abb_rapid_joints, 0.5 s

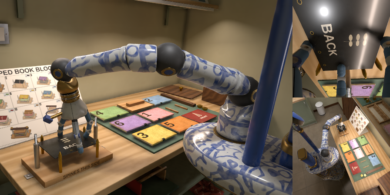R joints -72 67 -48 55 35 83 70, 431 428 87, -4 -23 -97, 82 -57 10, 101, tips 0 -71 150, 77 44 144, -13 8 147. Torso joints 523. Base. Camera -265 873 508, 64 -71 -31, -72 -69 8
MoveAbsJ [-71.7,66.5,-48.3,55.0,35.4,83.4,69.5], vmax, fine, tool0;
g_MoveTo 100.9;
Set_thumb [0.0,-71.4,149.8];
Set_index [76.8,43.6,143.9];
Set_middle [-13.5,8.1,147.2];
Set_torso [522.9];
Set_base [0.0,0.0,0.0];

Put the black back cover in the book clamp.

MoveAbsJ [-70.7,71.4,-46.8,52.2,35.3,82.0,71.3], vmax, fine, tool0;
g_MoveTo 86.3;
Set_thumb [0.0,-64.4,151.3];
Set_index [69.8,35.0,147.9];
Set_middle [-13.2,8.0,147.1];
